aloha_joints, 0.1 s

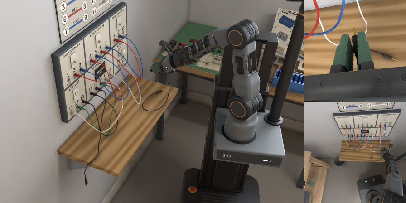R joints 127 8 128 -69 -25 -125, -170 -427 196, -13 -83 -55, -98 20 -7, 11. Torso joints 466. Base. Camera 1388 -236 1213, -78 -10 -62, -15 99 3
[2.216, 0.139, 2.232, -1.200, -0.432, -2.176, 0.12, 0.466, 0.000, 0.000, 0.000]

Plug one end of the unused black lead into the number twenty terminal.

[2.235, 0.253, 2.086, -1.185, -0.392, -2.149, 0.00, 0.466, 0.000, 0.000, 0.000]
